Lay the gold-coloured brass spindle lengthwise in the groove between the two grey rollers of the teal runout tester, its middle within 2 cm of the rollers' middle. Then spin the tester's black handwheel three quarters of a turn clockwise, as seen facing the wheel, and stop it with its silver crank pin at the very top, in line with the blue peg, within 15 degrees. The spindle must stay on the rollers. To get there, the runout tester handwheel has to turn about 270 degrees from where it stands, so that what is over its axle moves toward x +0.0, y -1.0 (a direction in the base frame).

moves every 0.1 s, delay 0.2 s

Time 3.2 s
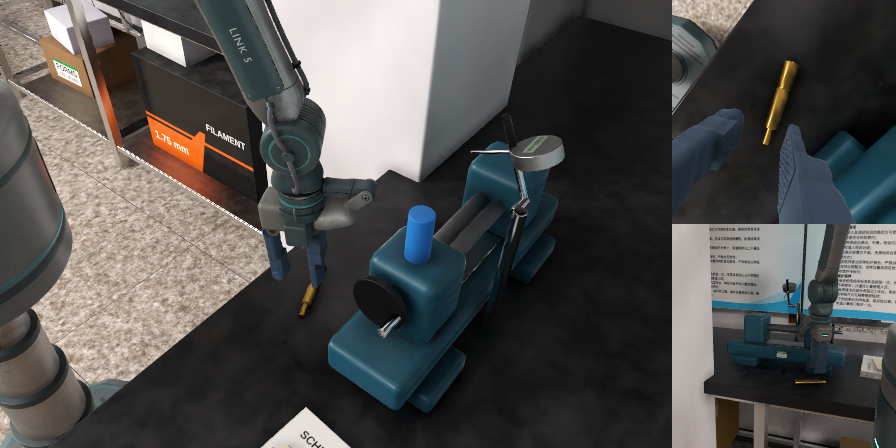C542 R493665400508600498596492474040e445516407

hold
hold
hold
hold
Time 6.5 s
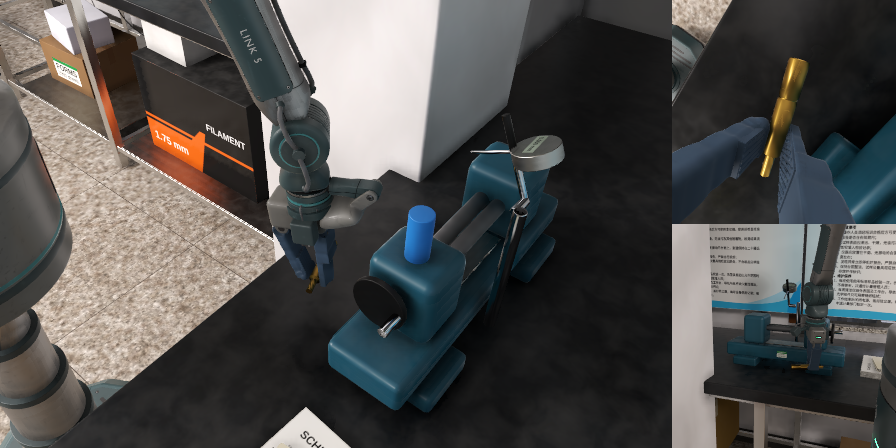C542 R497663403510599496594489468016e446518409

R529457512498505496500
R530457513498505496500
R530458512498505495500
R532461509498506495500
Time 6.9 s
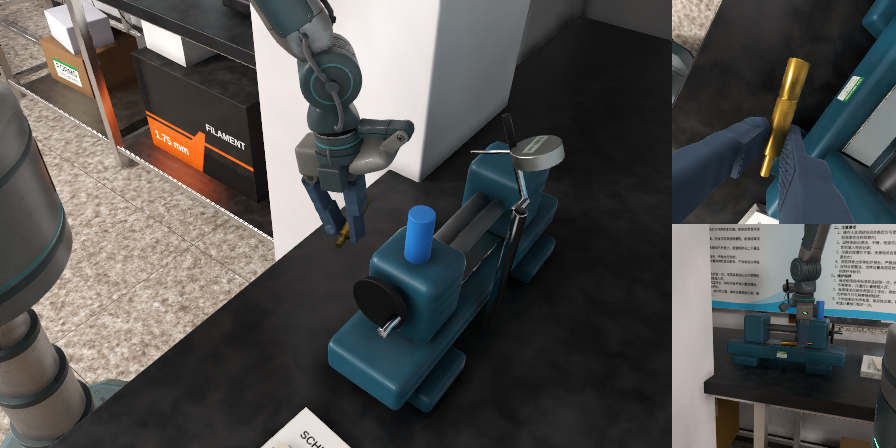C542 R509645408515599492591483461016e442508415

R534466503498508495500
R536476495498509495500
R535486487498510495500
R532496481498510496500
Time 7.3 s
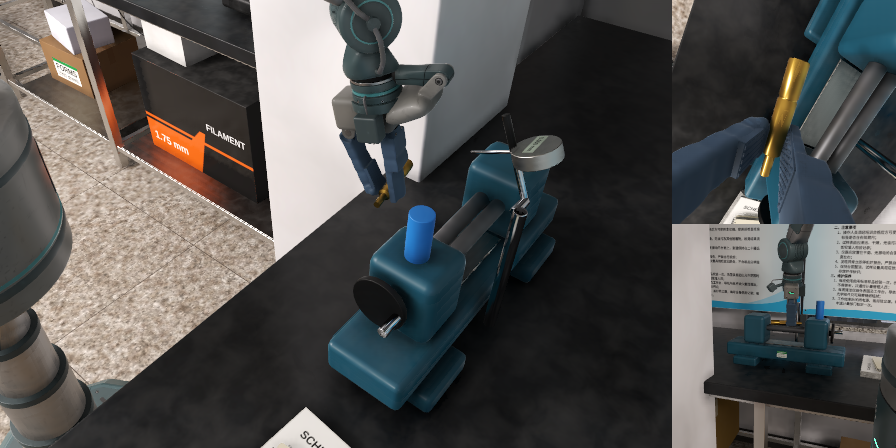C542 R524630411520597487585476453016e439504419

R529502479498508496500
R522505481499507497500
R515503486499505497500
R507500492499503498500
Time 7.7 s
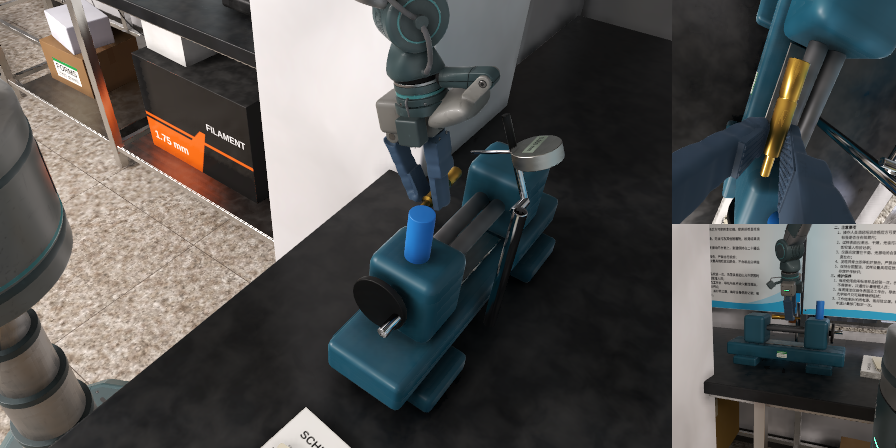C542 R538630403523596482577471443016e444512417

hold
hold
hold
R504506496
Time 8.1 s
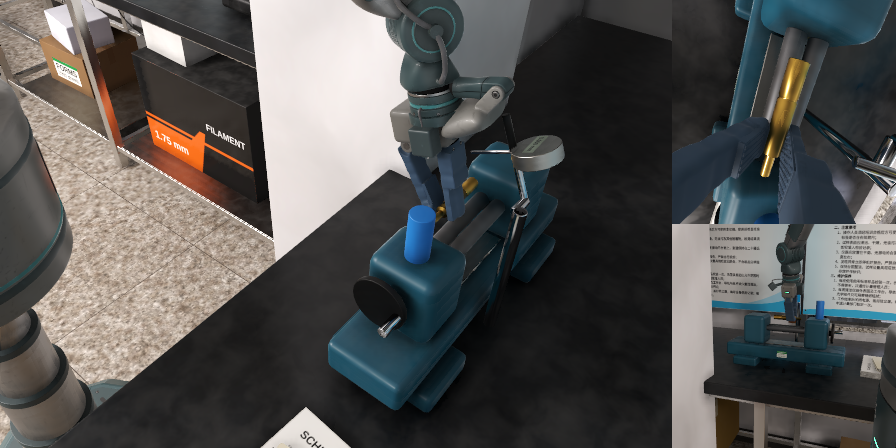C542 R541630400524595480574469440016e446517416

R508513491501500499500
R507517491
R503519492
R501516493
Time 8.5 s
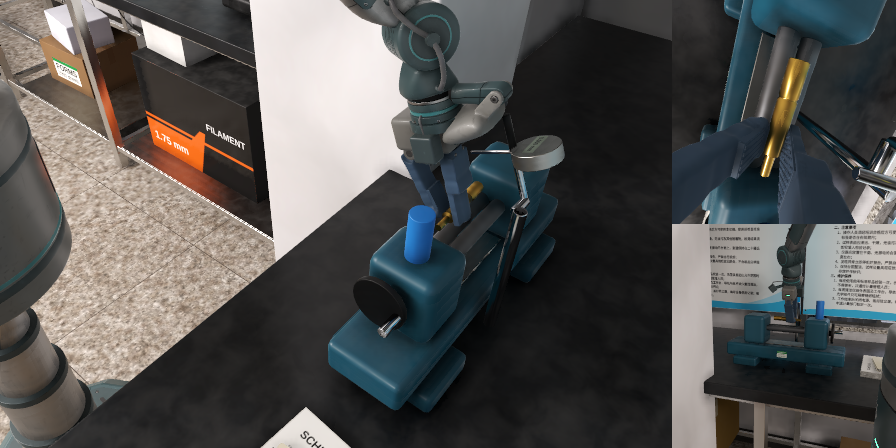C542 R544632399529593479573464442016e447518415

R500506497501501506510
R497499501500500502509
hold
R497499502
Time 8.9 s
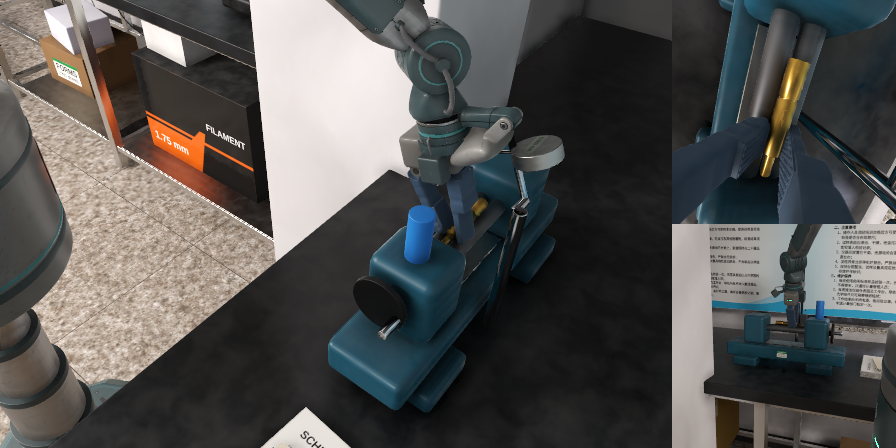C542 R545637397525595482573469439016e449523413

hold
hold
R495489504499499501500
R489478507500498502500
R477470515503495505500
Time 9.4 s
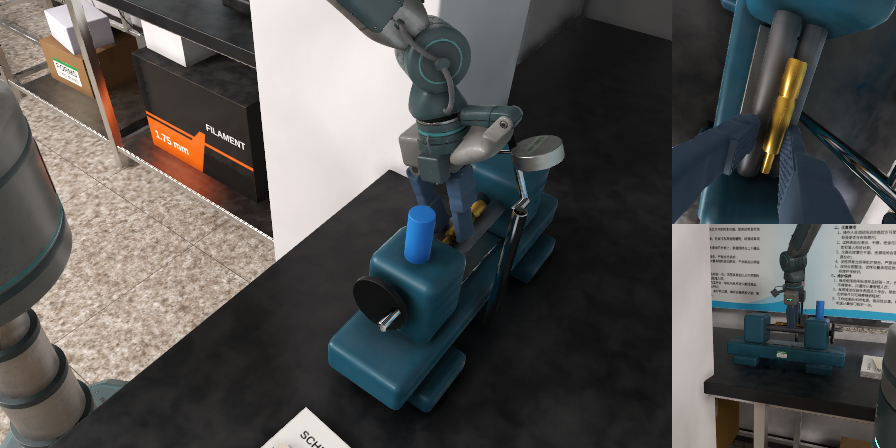C542 R544637397525595482573469439025e449523413

R465470519506492508504
R458475515510491510500
R457481506513492510505
R458488493516494510500
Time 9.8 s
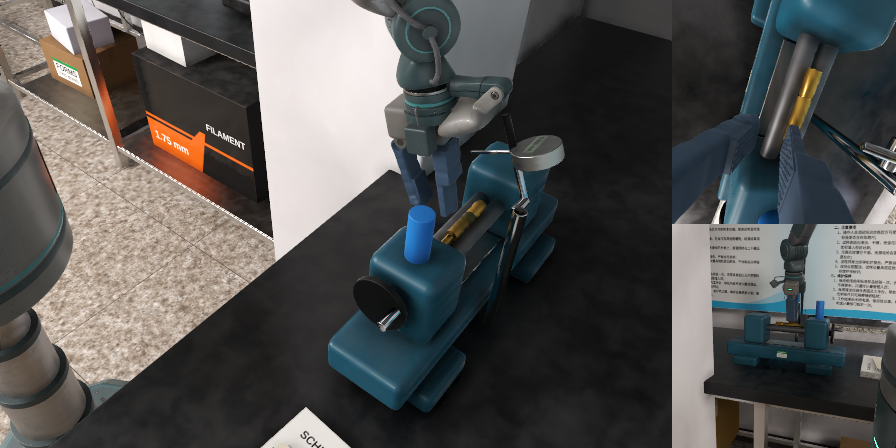C542 R536628402520597488579477443025e444512414

R460493483517496508500
R463497474518498506500
R465499468519500503500
R467500466520501501500
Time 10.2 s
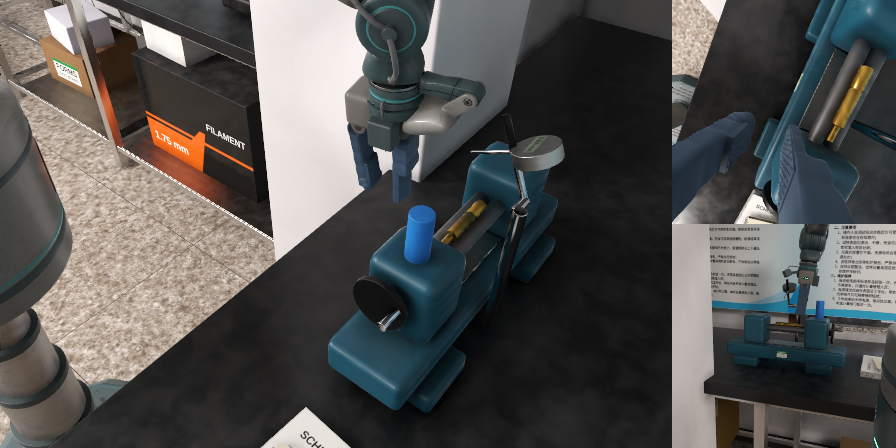C542 R520623401508599510585498448030e438504406

R469500467519502499500
R472500470518503497500
R474500471517504495500
R478501472516505493500
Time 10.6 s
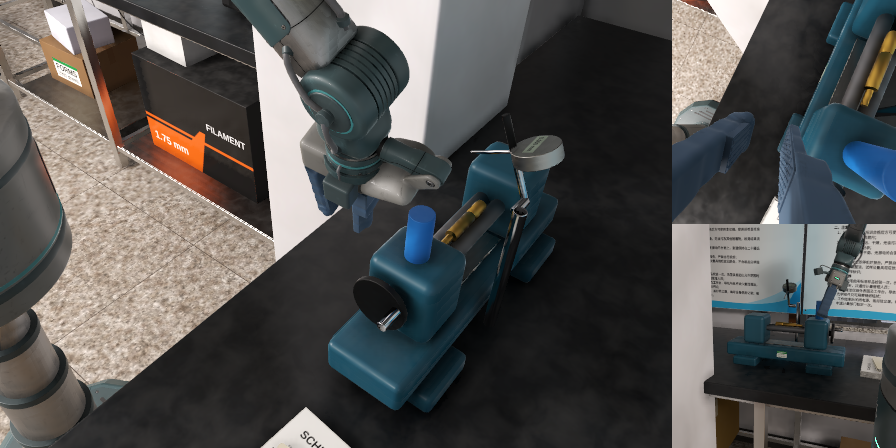C542 R506623387506593536585514449030e434504389

R483502473516505491500
R489504475514504489500
R494506476513504487500
R500507478511504486500
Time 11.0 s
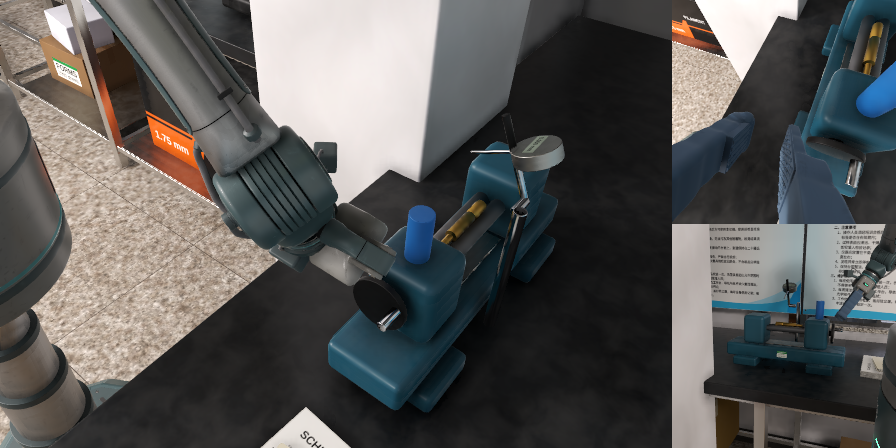C542 R498624375517580557583519448030e428507374

R504508479510504484500
R509510480508504483500
R513511481506504483503
R517512483504504482503
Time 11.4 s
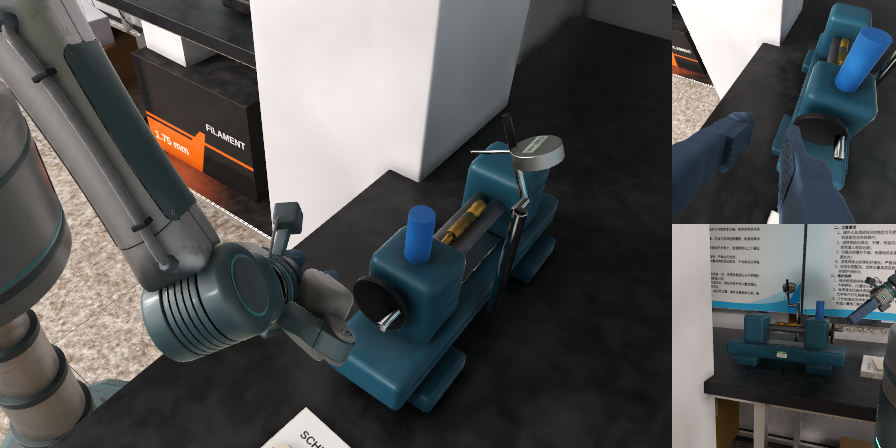C542 R498627366535564568584511446030e426516361

R519512485503504481503
R521513486502504481500
R522513486500503482500
R519511489499503484500
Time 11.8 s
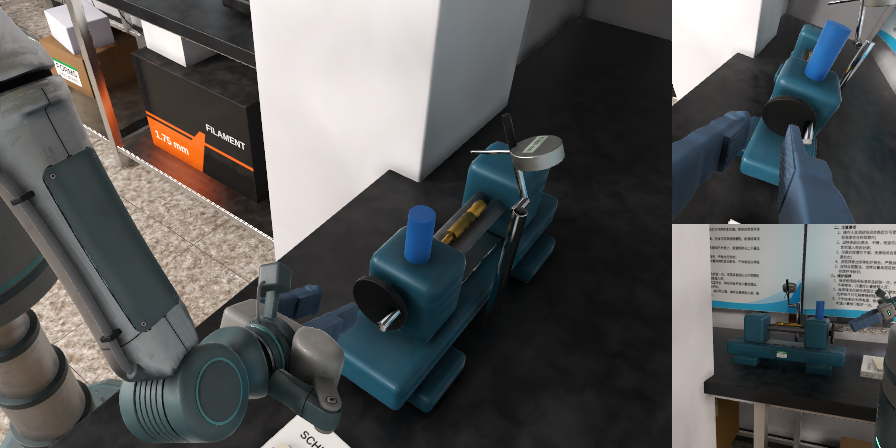C542 R505633358553548570582494442033e426529353

R514508492499503488500
R507503496500502493500
hold
hold
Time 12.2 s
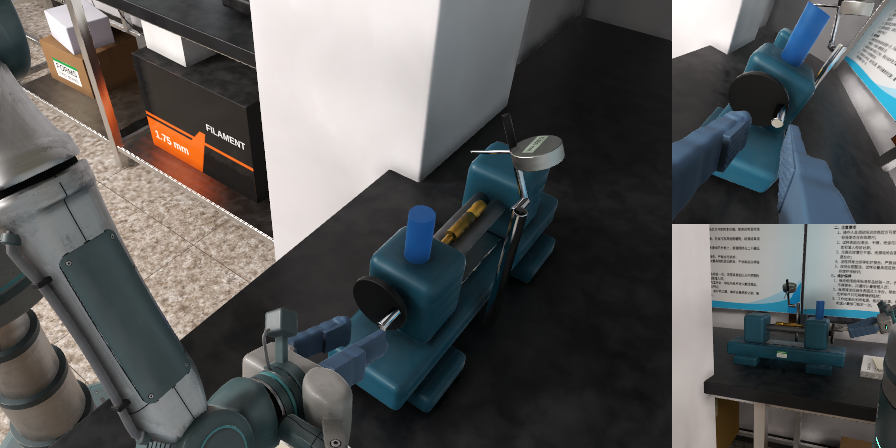C542 R513638353565534568576476440033e427543350

R499499501
R500499502499500500496
R503498508
R506497514500501500492
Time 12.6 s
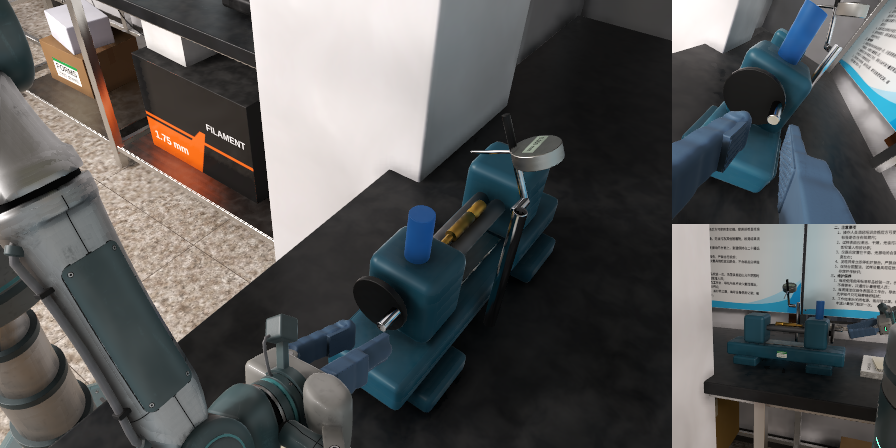C542 R514638353566532568575474439033e427544350

R508498518500501500500
R509500518499500500497
R508501515
R506502511500500500500
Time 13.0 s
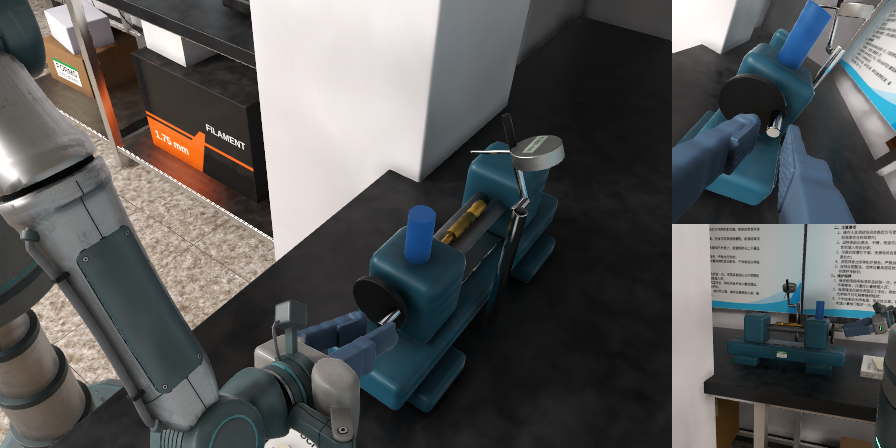C542 R516638357567533567575474439025e430542352

R502501505
hold
hold
R499498501500500500489
